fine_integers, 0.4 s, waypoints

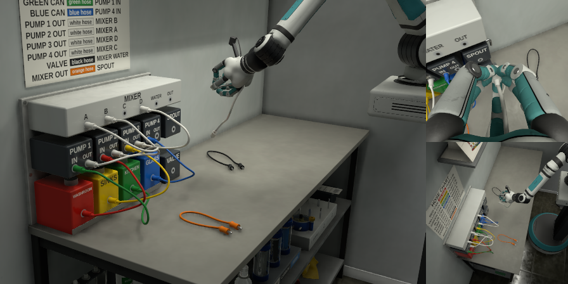R 624 272 356, 79 -31 -53, -61 -32 -72, 11, tips 0 -12 146, 10 -2 146, 7 11 146, -9 13 147, -14 -5 147. Base. Camera -110 1666 641, 45 -84 -29, -88 -48 3
62404,27188,35559,-19240,16046,-13174,1122,0,-1185,14582,1011,-245,14600,725,1070,14602,-912,1320,14723,-1375,-464,14666,0,0,0

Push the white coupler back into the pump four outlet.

62680,27538,36040,-17417,15021,-12727,2316,0,1290,12789,-2344,739,11685,-1334,-1818,11698,1325,-1806,11715,2175,668,11649,-20,-1,6
